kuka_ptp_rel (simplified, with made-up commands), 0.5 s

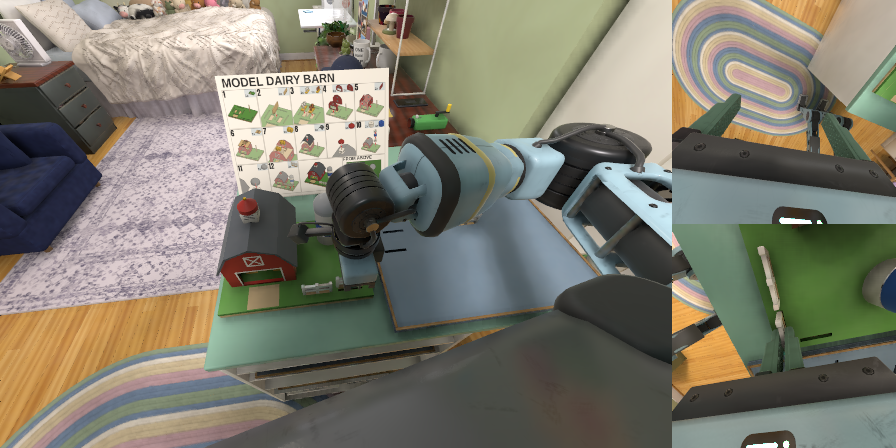R joints 112 36 -90 124 -97 90 8, 393 -117 58, 0 0 -100, 98 -18 0, 5. L joints 150 78 -106 119 103 -100 41, 403 397 205, 0 0 -100, 0 -100 0, 110. Torso joints 378. Base. Head -18 50. Camera 198 -24 476, 61 -20 -77, -31 -95 0

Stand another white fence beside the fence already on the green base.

R: PTP_REL {A1 -1.42, A2 0.57, A3 -0.73, A4 0.13, A5 -1.97, A6 -1.20, A7 0.42}
R: GRIP(0.0)
